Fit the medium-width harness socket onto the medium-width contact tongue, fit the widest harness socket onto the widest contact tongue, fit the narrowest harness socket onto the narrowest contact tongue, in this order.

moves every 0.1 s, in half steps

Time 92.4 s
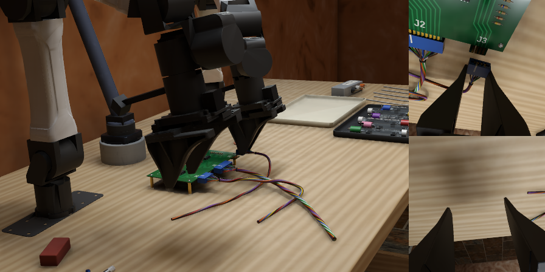C516 R487578464517598492545500589064 L511591542517597483539509592024

L511526489499492493500
L509534495502488496500
L504538502503486497500
L500542504504484500500
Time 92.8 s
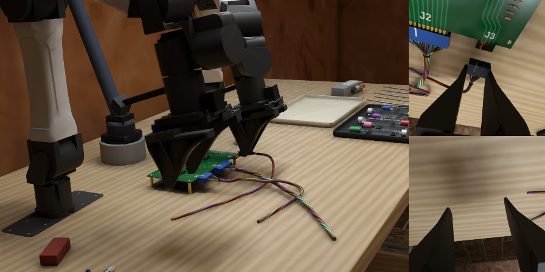C516 R487578464517598492545500589064 L512592540519596481537511592024

L499542506506484501500
L499536506
L500530504
L502526505
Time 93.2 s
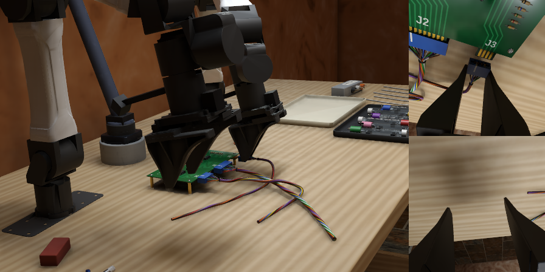C516 R487578464517598492545500589064 L512594540519597483533511594024

hold
hold
hold
L493520517509492504500
L485516526513490510500
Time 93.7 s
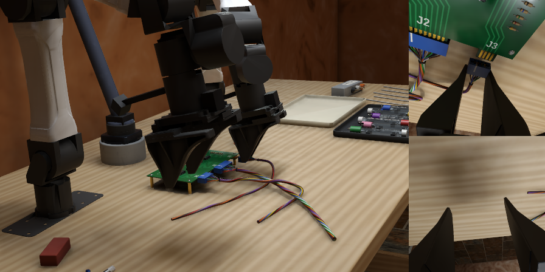C516 R487578464517598492545500589064 L512595540519597482532511594024

L482516527
hold
L482514523511494509500
L481514520511496509500
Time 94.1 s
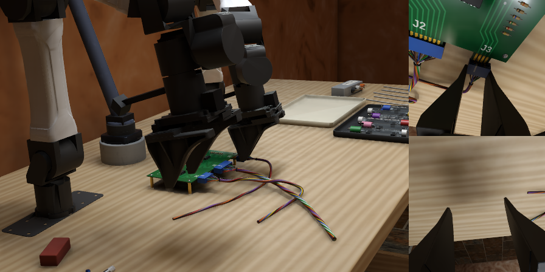C516 R487578464517598492545500589064 L511595542517597485528509595024

L472516525512498512500
L460518537517502516500
L448526556525504522500
L437534571535506526500
L437540577537506525500
L437540577537506526500
L433534556528506527500
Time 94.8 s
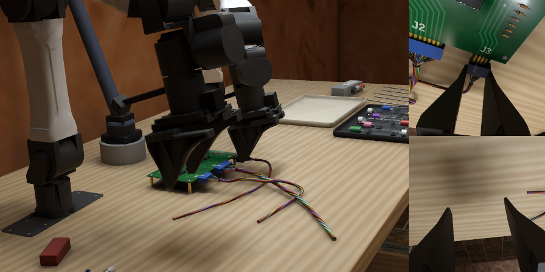C516 R487578464517598492545500589064 L509595542516598486529509595024

L429522528513506530500
L426504505501510529500
L425490487492516529500
L427492497496520529500
L429496513503524528500
L432500521506524527500
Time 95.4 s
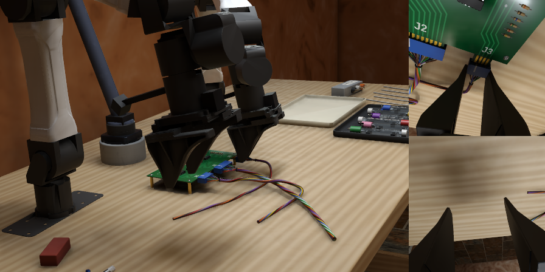C516 R487578464517598492545500589064 L509595541516597484530511595024

hold
hold
L423508548513518532500
L409514574518518538500
